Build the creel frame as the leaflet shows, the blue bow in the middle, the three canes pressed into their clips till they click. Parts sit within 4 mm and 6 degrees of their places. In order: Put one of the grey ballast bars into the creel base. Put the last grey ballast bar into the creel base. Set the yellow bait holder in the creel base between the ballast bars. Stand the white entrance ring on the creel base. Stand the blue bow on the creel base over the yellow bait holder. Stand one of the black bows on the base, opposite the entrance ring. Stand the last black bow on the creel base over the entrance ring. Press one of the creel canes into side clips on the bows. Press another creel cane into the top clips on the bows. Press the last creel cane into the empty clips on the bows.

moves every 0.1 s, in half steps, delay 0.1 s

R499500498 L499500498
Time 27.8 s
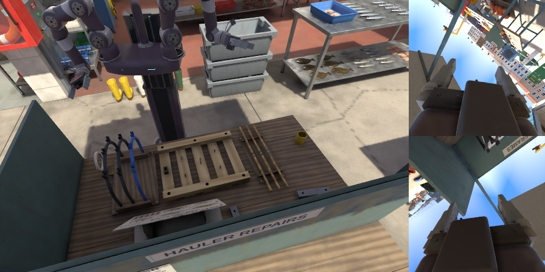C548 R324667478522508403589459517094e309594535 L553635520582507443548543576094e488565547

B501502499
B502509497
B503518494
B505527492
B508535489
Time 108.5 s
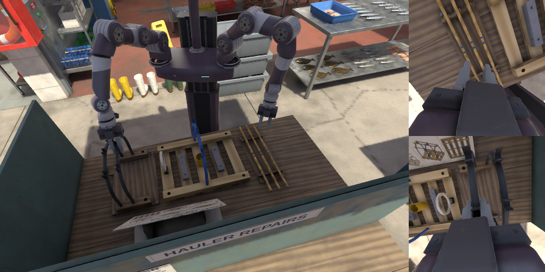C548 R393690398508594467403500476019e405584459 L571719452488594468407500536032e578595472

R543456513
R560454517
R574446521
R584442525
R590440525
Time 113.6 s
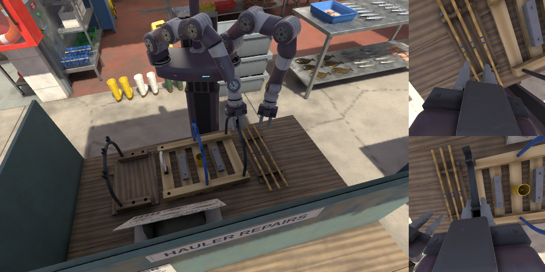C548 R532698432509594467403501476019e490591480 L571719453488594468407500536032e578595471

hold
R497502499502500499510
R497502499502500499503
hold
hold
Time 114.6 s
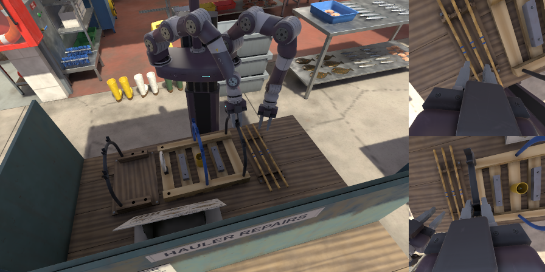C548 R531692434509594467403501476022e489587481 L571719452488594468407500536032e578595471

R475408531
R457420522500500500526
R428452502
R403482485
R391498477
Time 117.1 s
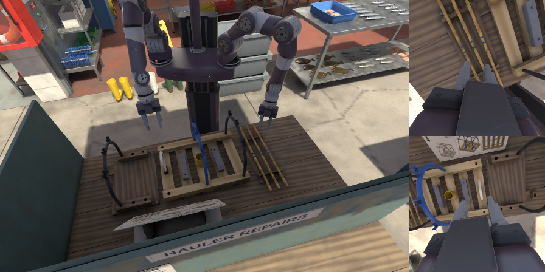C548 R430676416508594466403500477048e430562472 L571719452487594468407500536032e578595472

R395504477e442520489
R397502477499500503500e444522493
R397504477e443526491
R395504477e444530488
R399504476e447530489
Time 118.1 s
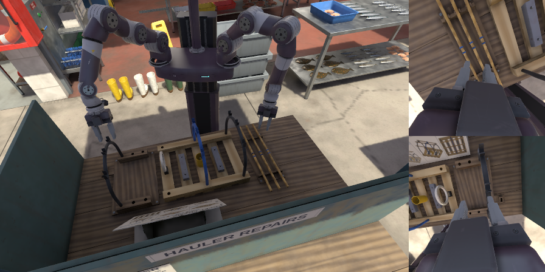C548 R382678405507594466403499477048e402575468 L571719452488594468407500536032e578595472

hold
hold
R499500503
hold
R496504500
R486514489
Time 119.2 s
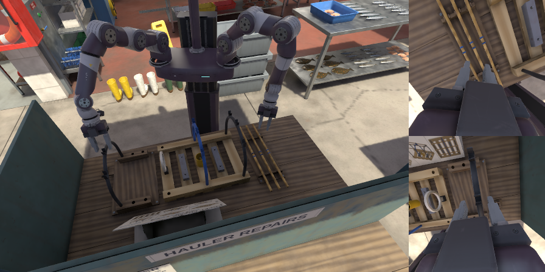C548 R376689397507594467403499476048e397586462 L571719452488594468407500536032e578595472

R504544485
R503528492
hold
hold
hold
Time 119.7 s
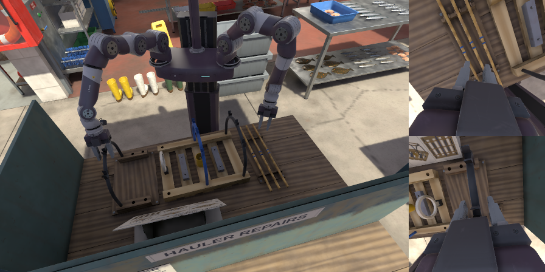C548 R376698394507594466403499477048e396596458 L571719452488594468407500536032e578595472

R501500502500500500460
R501500502500500500460
R499498503500500500469
R499498503
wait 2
R501478502
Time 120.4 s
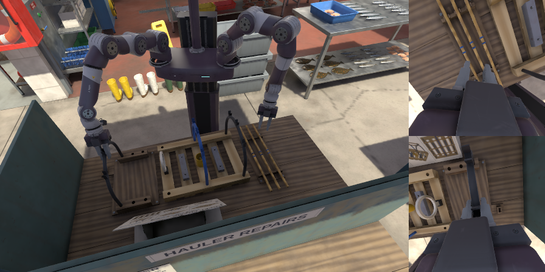C548 R376698394507594466403499477019e396596457 L571719452488594468407500536032e578595472

R502458504
R504446505
R511444506
R528446509500500500500
R549454515
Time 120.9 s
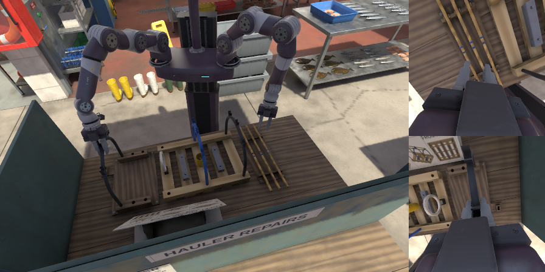C548 R377688394507594466403499477019e398588460 L571719452488594468407500536032e578595472

R569456521
R582454526
R592458528
R597466529
R599482530
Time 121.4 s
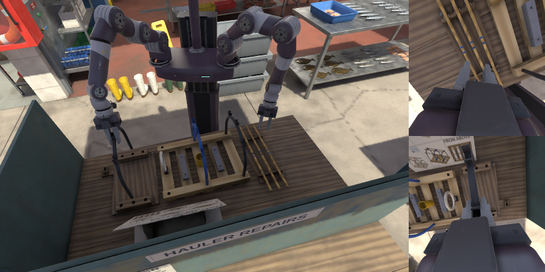C548 R397676399506594465403498477019e410573465 L571719452488594468407500536032e578595472

R599498530
R598514528
R594526528
R581532524
R568534519
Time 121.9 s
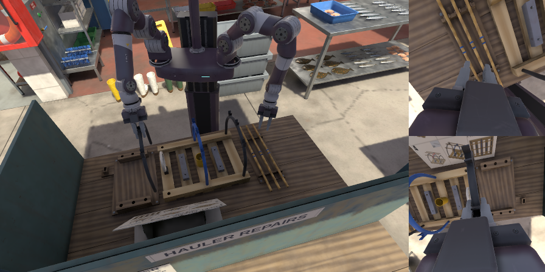C548 R424677406506594466403498477019e425567467 L571719452488594468407500536032e578595472

R543534513
R519530509
R504518505
R499506503
hold
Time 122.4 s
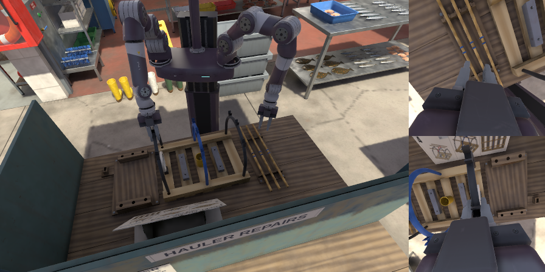C548 R434686408507594466403499477019e431572463 L571719452488594468407500536032e578595472

hold
R498504501
R498510496
R498514496
R498518501
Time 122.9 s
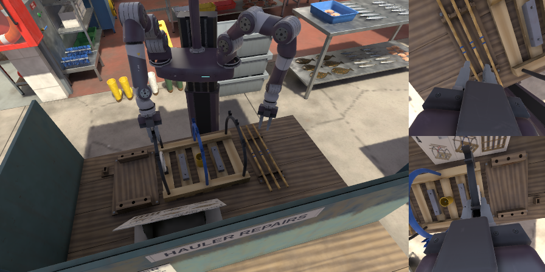C548 R434687408507594466403499477019e431573462 L571719452487594468407500536032e578595472

R498520501
R497524503
R497528503
R497530503
R497524503
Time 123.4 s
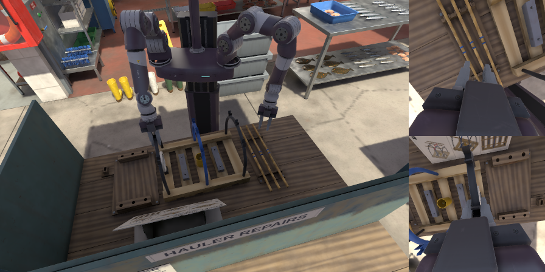C548 R434694407507594466403499477019e431579461 L571719452487594468407500536032e578595472

R497520503
R498512501
hold
hold
hold
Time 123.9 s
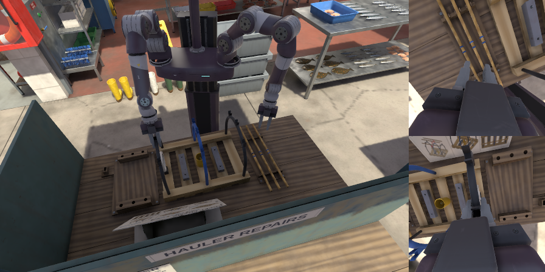C548 R434698408507594466403499477019e431582461 L571719453487594468407500536032e578595471

R500510496500500500510 L494508492500494500497
R500510496500500500503 L491518484500486500500
L485528476498478501500
R498494501 L482536471497470499500
R496478511 L481542469497466499500
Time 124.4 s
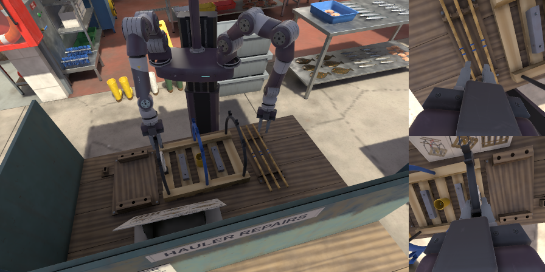C548 R434699407507594466403498477022e431584460 L569723449490594467404499527029e576599468

R495460518 L481542467497466499500
R494440525 L479544468497464499500
R492424530 L479544468496464500500
R492414535 L481542467496466500500
R486418537 L482538471498470501500
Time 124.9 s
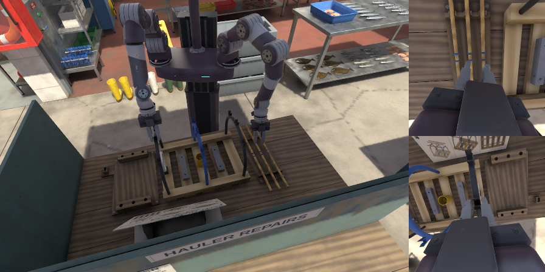C548 R433686411507594466403498477022e430571465 L564735440502593464400500494029e566612458

R453450532502504499500 L486528478498478501500
R419486526502508499526 L490516487497486499500
R402506521500510500500 L493506494499492498500
R401514519500512500500
R402514516500512500500
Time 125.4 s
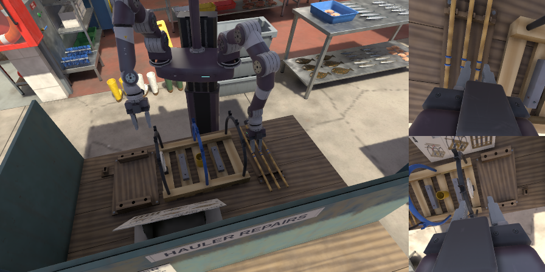C548 R419676418506594466402499481048e422562474 L561743434509593464403500476029e558620452

R405516517501512502500
R410516515499510503500
R418514513498510501500
R437510511500508500500
R458506508501506502500
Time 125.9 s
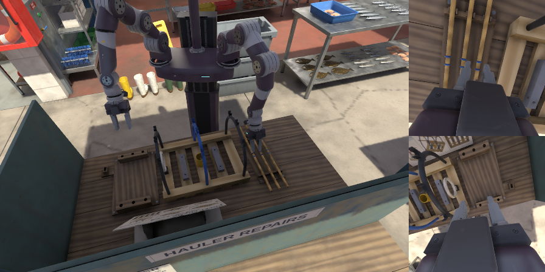C548 R394680422502594465400499491048e408566474 L561743434509593464403500476029e558620452

R478504505
L501500502
hold
hold
hold
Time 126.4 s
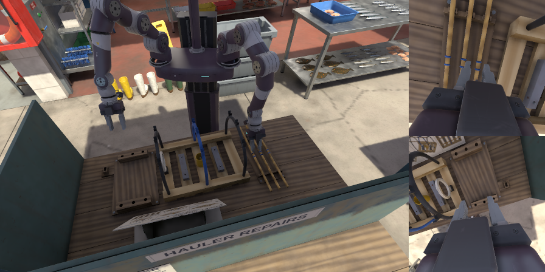C548 R388681423501594465400499494048e405567475 L561743434509593464403500476029e558620452

L500514487
L502530471
L504546461
L503556459
L504548470
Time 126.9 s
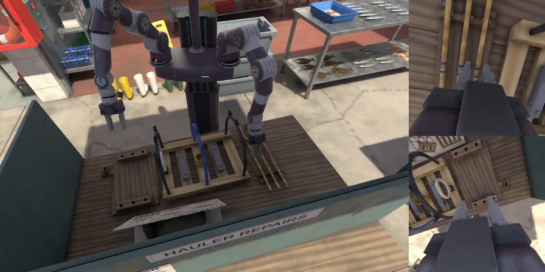C548 R388681423501594465400498494048e405567475 L562749429509593464403500476029e556626450

L503534483
R500498504 L501516493
hold
L499498503
L499498503500500500471
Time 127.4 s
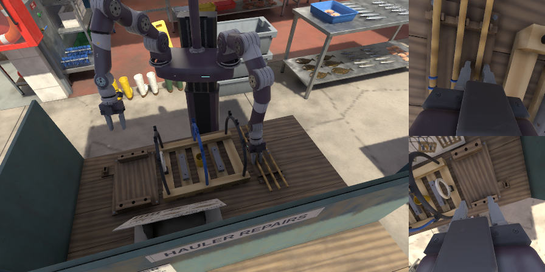C548 R388681423501594465400498494048e405567475 L562758423509593464403500476029e555635449

hold
hold
hold
hold
hold
L501478502
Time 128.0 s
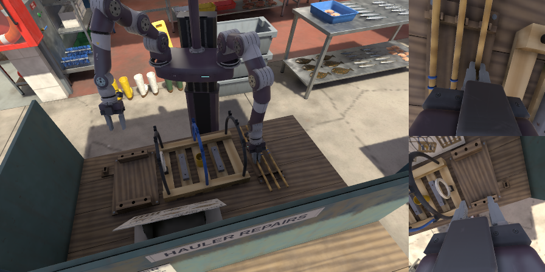C548 R388681423501594465400499494048e405567475 L562758424509593464403500476011e555635449

L501458502500502500500
L501444502500508500500
L501436502500514500500
L498426501500518500500
L496414502500522500500
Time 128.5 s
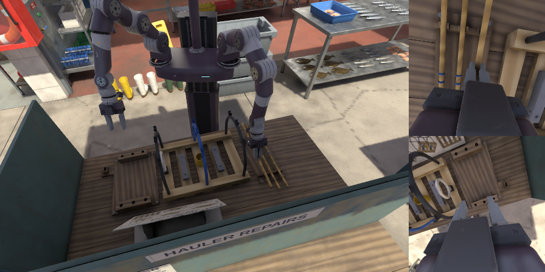C548 R388681423501594465400498494048e405567475 L562746424507593463402500481011e556624449

L496402502501526502500
L498392501501530502500
L498388501500530500500
L496388502500532500500
L492390501501532502500
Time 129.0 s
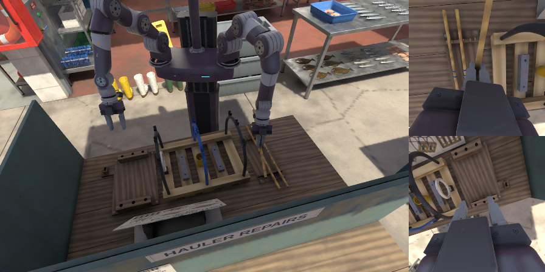C548 R388681423501594465400498494048e405567475 L562720424498593462400500505011e558597455

L488390503501532502500
L479392507500536500500
L467396510500538500500
L452410515501538502500
L437422522501540502500
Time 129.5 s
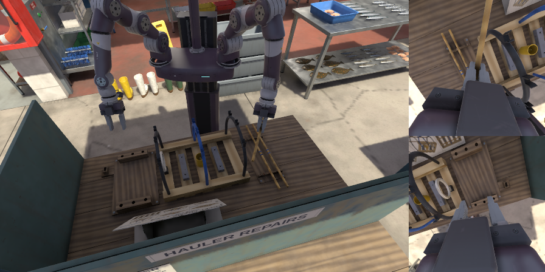C548 R388681423501594465400498494048e405567475 L557690425487593465407501536011e554570464

L421440525501540502500
L408456529501538502500
L396472532501536502500
L390486533500536500500
L390496533501534502500
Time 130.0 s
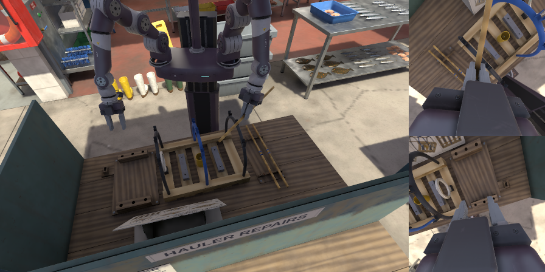C548 R388681423501594465400498494048e405567475 L535675431476593472425500566011e541557472

L389502535501532502500
L389506535499532503500
L390508535499532503500
L393514535501532502500
Re499500498 L395522535501532502500e437522498
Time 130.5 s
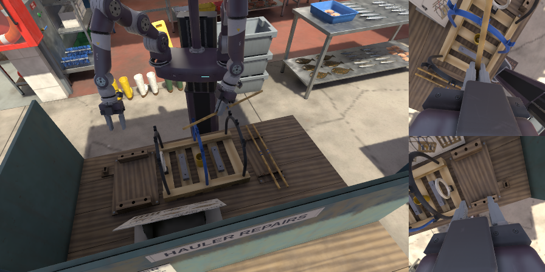C548 R388681423501594465400498494048e405567475 L506676440469593480448500585011e525556473

L399528533501532502500e436528494
L404534531499530503500
L416536523499524503500
L431534514501516502500
L449528504
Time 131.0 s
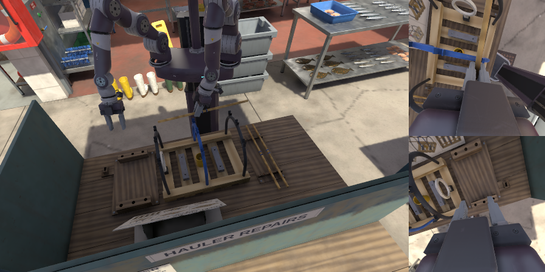C548 R388681423501594465400499494048e405567474 L479684447464593490473500596011e508564471

L463524497498502501500
L481514498
hold
hold
hold
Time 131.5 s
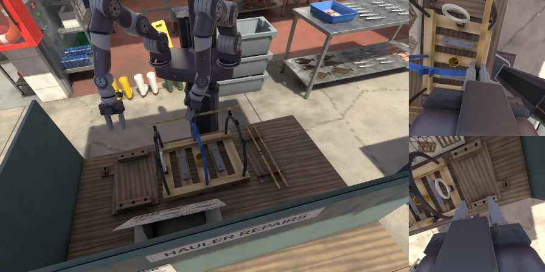C548 R388681423501594465400499494048e405567475 L471690447464593491476500597011e501569469

hold
L490504498
L479508497
L479512497
L486514498
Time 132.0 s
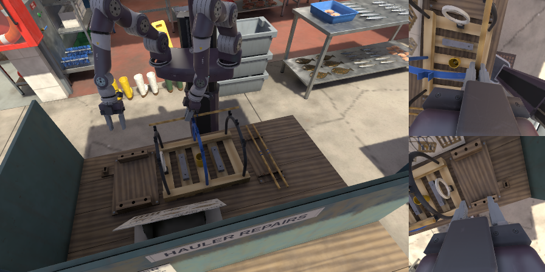C548 R388681423501594465400499494048e405567474 L468691447464593491476500597011e499570468

L494516501
L501518502
L503520501
L503518501
L503516503
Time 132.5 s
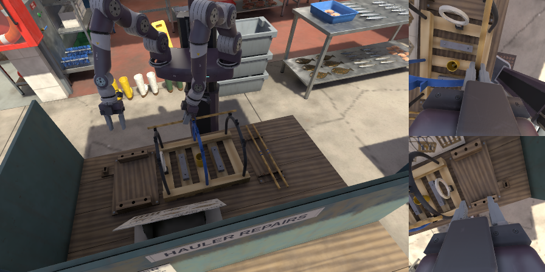C548 R388681423501594465400499494048e405567475 L466696446464593491476500597011e497575466

L501516502
L502518504
L503522503
hold
hold
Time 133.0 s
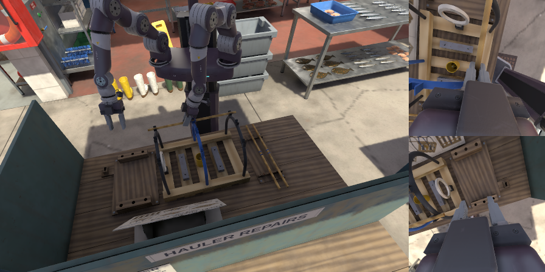C548 R388681423501594465400499494048e405567474 L466699446463592490476501597011e496578465

L503510503
L503500503
L503492503
L503486503
L504488505
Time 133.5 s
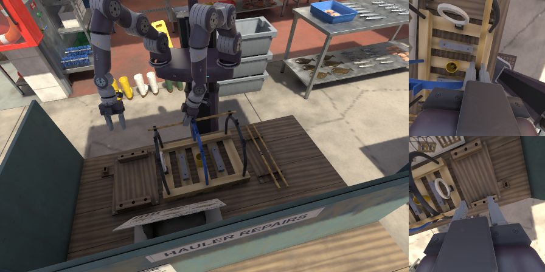C548 R388681423501594465400499494048e405567474 L466699446463592491476500597011e496578465

hold
hold
L503498503
hold
L503498503
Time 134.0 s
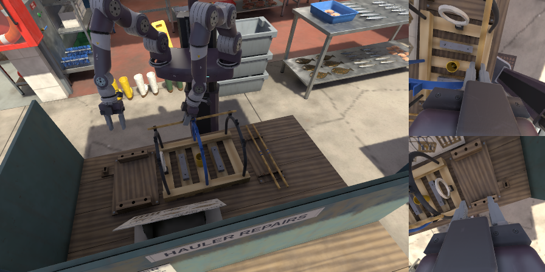C548 R388681423501594465400499494048e405567475 L466697446463592491476500597011e496576466

hold
hold
L503506503
L503512503501500497519
hold
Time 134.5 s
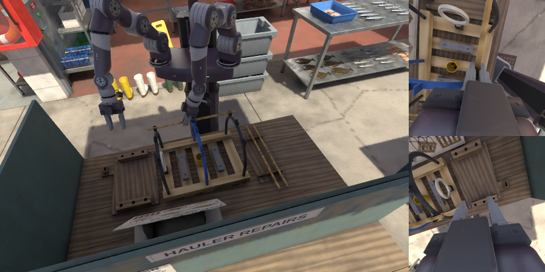C548 R388681423501594465400499494048e405567475 L466698446463592491476500597011e496577465

hold
hold
L503496503
L511480504
L519460502
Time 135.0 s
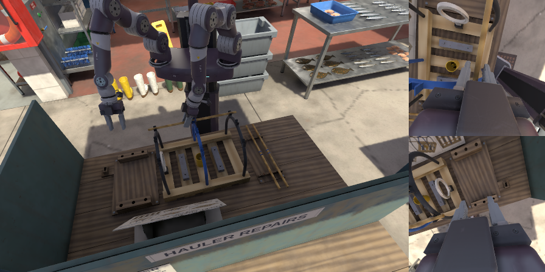C548 R388681423501594465400499494048e405567475 L466698446464593491476500597030e496577465

L532444488501492502500
L545434469501484502500
L554430455500478500500
L560428448500474500500
L569432449500470500500
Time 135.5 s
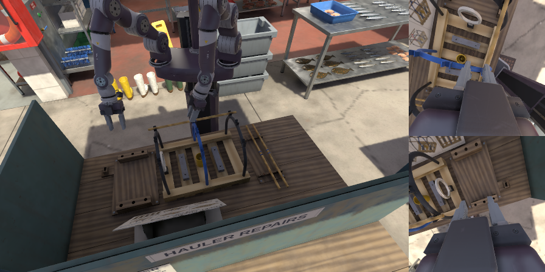C548 R388681423501594465400499494048e405567474 L477682438465593486464500593030e505564468

L580442453500468500500
L592454460500468500500
L601466467501468497500
L605476474501470497500
L610486481500470500500
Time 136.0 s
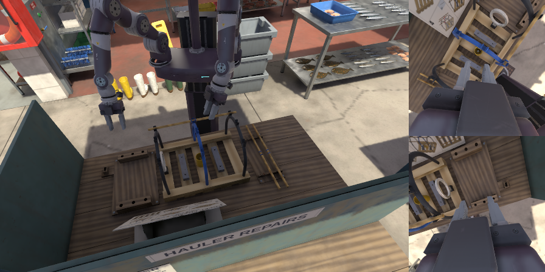C548 R388681423501594465400499494048e405567475 L500668427470593477439500579030e520555474

L612492486500470500500
L612500491499470498500
L611510493499468498500
L608524497501468497500
L604540501501466497500
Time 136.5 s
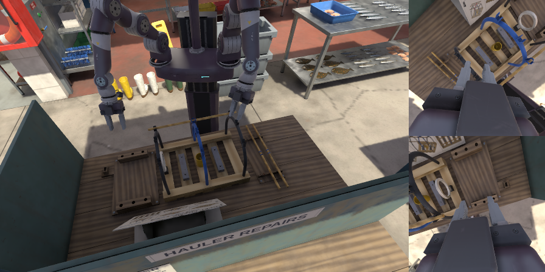C548 R388681423501594465400499494048e405567474 L530669423477592469419499559030e534554475

L597554506499464498500
L586566511499464498500
L575578514499466498500
L561586518501468497500
L551590521501468497500
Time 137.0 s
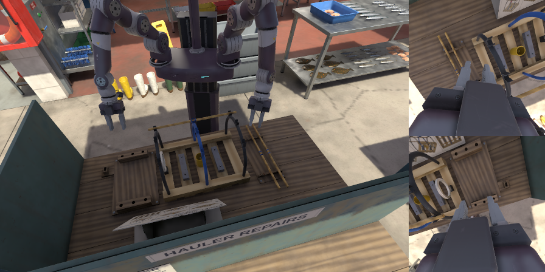C548 R388681423501594465400499494048e405567474 L552686425488593464405499531030e548565467

L543594522499470498500
L537596523499472498500
L536600525499470498500
L533600524499470498500
L531600525499472498500
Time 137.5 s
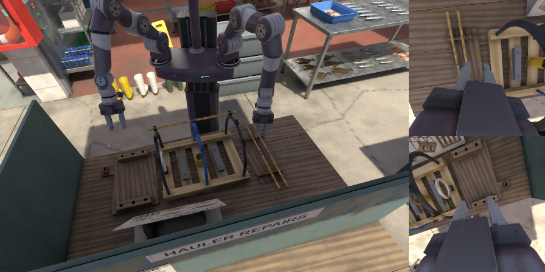C548 R388681423501594465400499494048e405567474 L563713431498593462400499504030e558588461

L531598525501472497500
L531596525501472497500
L529588524500474500500
L520566520500480500500
L513544514499486498500
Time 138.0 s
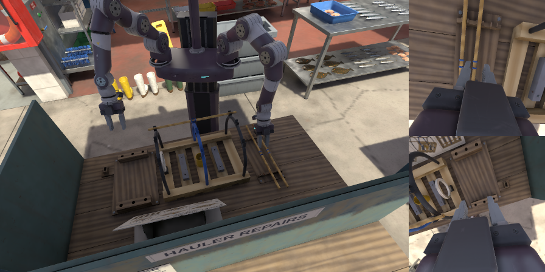C548 R388681423501594465400498494048e405567475 L571738436506593463402499480030e565613459

L506522508
L502506504
hold
hold
L501510493500500500495
L503524483500498500500
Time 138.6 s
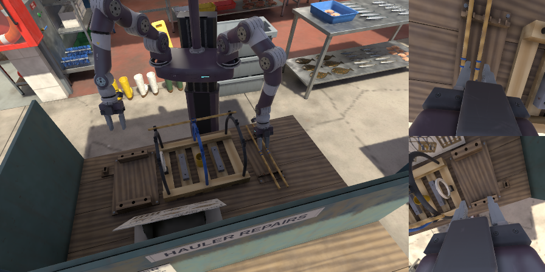C548 R388681423501594465400498494048e405567475 L572742437509593463403500476030e566619459

L504536474
L505544467500498500500
L504548470
L504546476
L504534485
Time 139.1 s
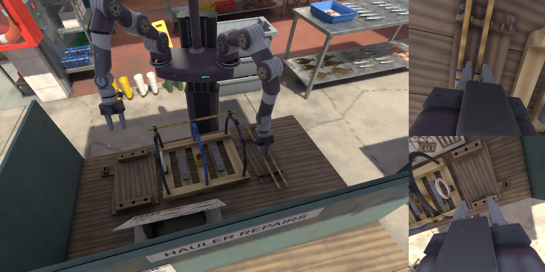C548 R388681423501594465400498494048e405567474 L573753430509593464403500474025e564630456

L503522492
L501510497
hold
L500502500
hold
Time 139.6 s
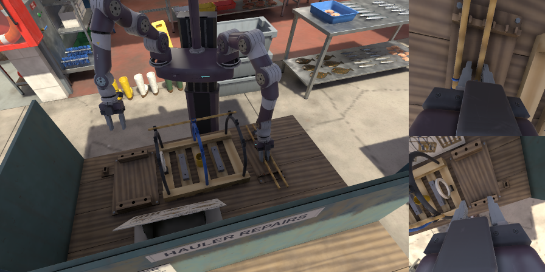C548 R388681423501594465400498494048e405567475 L574758427509593464403500474025e564636456

hold
L499498503
hold
L499496503
L498494501
L498492501500500500475
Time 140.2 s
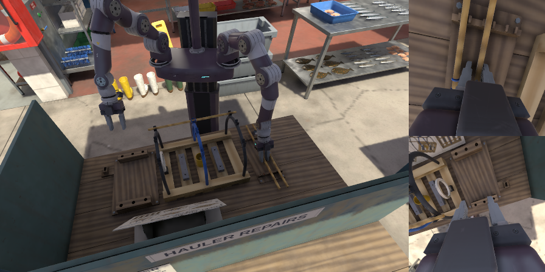C548 R388681423501594465400498494048e405567475 L574758427509593464403500474025e564636456

hold
hold
hold
hold
hold
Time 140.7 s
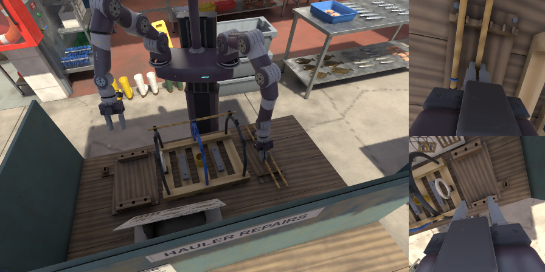C548 R388681423501594465400499494048e405567475 L573758427509593464403500475011e564635455

hold
L505478502
L505456502
L498446496500506500500
L488442492500514500500
L481432487500518500500
